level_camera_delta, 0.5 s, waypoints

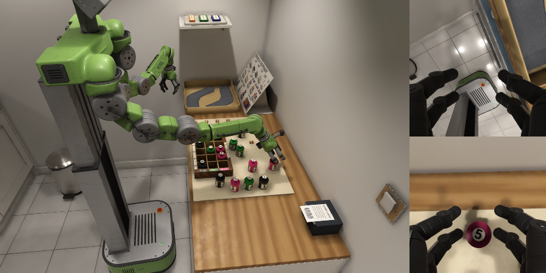R 367 893 943, 58 81 5, 9 0 -100, 45, tips 18 -30 147, 18 31 147, -18 31 147, -18 -30 147. L -230 855 1528, 0 100 -1, 93 0 -37, 54, tips 18 35 147, 18 -35 146, -18 -35 146, -18 35 147. Base. Camera 992, 0 63 77, 100 0 0

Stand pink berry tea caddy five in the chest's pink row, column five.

R498512499500500500470t500516499i500482498m500482498r500519498 L500500500500500500501t500499500i500500500m500500500r500500499 B500500500
